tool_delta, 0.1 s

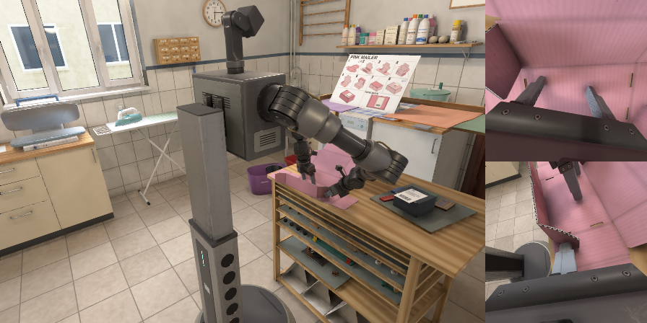R 379 727 1225, -40 70 59, 83 0 56, 0. L 324 742 1406, 23 97 10, 40 0 -92, 80. Base. Camera 1609, -2 40 92, 100 6 0

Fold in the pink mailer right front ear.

R526511528500499500500 L495501510500499500501 B500500500
